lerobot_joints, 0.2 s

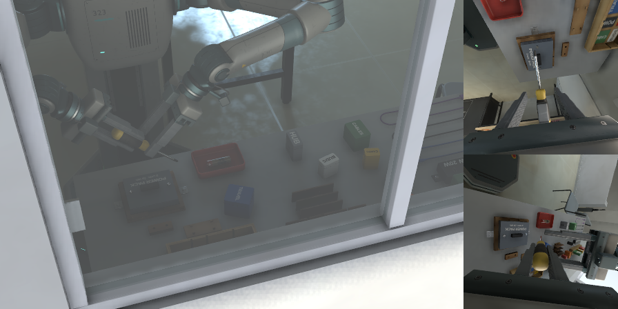R joints 86 45 -68 113 -71 66 -111, 553 -57 206, 3 71 -71, 2 71 71, 29. L joints 107 35 -97 110 118 -49 -22, 554 -24 197, 0 -66 -75, 100 0 0, 70. Torso joints 597. Base. Camera 1875 -185 1446, -68 19 -70, 28 96 -1
{"right_j1.pos": 85.8, "right_j2.pos": 45.2, "right_j3.pos": -68.0, "right_j4.pos": 113.4, "right_j5.pos": -70.5, "right_j6.pos": 65.9, "right_j7.pos": -110.8, "right_grip.pos": 23, "left_j1.pos": 106.8, "left_j2.pos": 35.5, "left_j3.pos": -96.7, "left_j4.pos": 110.0, "left_j5.pos": 118.1, "left_j6.pos": -48.9, "left_j7.pos": -21.9, "left_grip.pos": 55, "t1.pos": 597.4, "forward.pos": 0.0, "left.pos": 0.0, "turn_left.pos": 0.0}

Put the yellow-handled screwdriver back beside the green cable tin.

{"right_j1.pos": 85.6, "right_j2.pos": 45.2, "right_j3.pos": -67.8, "right_j4.pos": 113.1, "right_j5.pos": -70.2, "right_j6.pos": 66.0, "right_j7.pos": -111.9, "right_grip.pos": 0, "left_j1.pos": 106.0, "left_j2.pos": 34.5, "left_j3.pos": -97.2, "left_j4.pos": 110.2, "left_j5.pos": 116.6, "left_j6.pos": -47.5, "left_j7.pos": -21.0, "left_grip.pos": 55, "t1.pos": 597.4, "forward.pos": 0.0, "left.pos": 0.0, "turn_left.pos": 0.0}
